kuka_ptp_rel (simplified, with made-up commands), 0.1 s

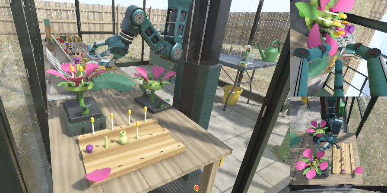R joints -6 -2 135 -16 -112 70, 417 -114 338, 42 -76 -49, -5 -56 83, 37, tips 0 -27 153, 23 13 153, -24 14 153. Torso joints 826. Base. Camera 697 649 509, -53 -74 -41, -83 56 4

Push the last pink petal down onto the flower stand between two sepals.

PTP_REL {A1 -1.87, A2 2.21, A3 -3.19, A4 0.52, A5 1.11, A6 6.00}
GRIP(37.6)
